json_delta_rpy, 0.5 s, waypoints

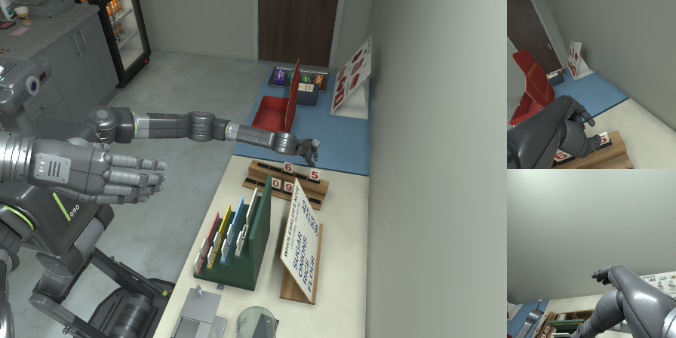R 409 -152 730, 20 77 -60, 97 -23 3, 96, tips 15 -12 123, 21 106 124, 4 106 125, -13 107 122, -28 104 102. L 658 519 175, 40 6 -92, -10 -99 -11, 8, tips 15 -30 124, 15 -64 125, 6 -43 74, -10 -40 66, -21 -39 60. Base. Camera 710 -496 1106, -20 69 -70, 96 27 -1

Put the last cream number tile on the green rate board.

{"right": {"position": {"x": 0.1, "y": -0.5, "z": -0.2}, "rotation": {"roll": 0.1, "pitch": 0.0, "yaw": 0.0}}, "left": {"position": {"x": 6.2, "y": 12.2, "z": -25.6}, "rotation": {"roll": 0.1, "pitch": -0.3, "yaw": 0.0}, "grip": 0.09, "thumb": {"thumb_x": -0.1, "thumb_y": 0.1, "thumb_z": 0.0}, "index": {"index_x": 0.0, "index_y": -0.3, "index_z": -0.3}, "middle": {"middle_x": 0.3, "middle_y": -0.2, "middle_z": -0.6}, "ring": {"ring_x": 0.0, "ring_y": 0.1, "ring_z": -0.3}, "little": {"little_x": 0.5, "little_y": 0.2, "little_z": -0.4}}}
